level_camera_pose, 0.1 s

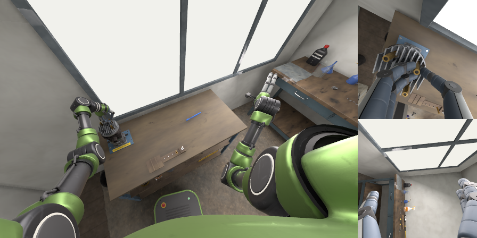R 488 493 561, 46 0 89, 0 -100 0, 126, tips 0 -87 139, 12 86 140, -12 85 140. L -503 755 521, -4 100 4, 67 0 74, 6, tips 0 14 145, 12 -11 147, -12 -6 146. Base. Camera 1029, 0 82 57, 100 0 0
R622623390546500589500400500126t500500500i500500500m500500500 L374689380496600504567500574006t500500500i500500500m500500500 B500500500

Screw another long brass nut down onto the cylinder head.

Ri500501499m500500499 L374689380494599511597503524000t500487495i500511496m500506496
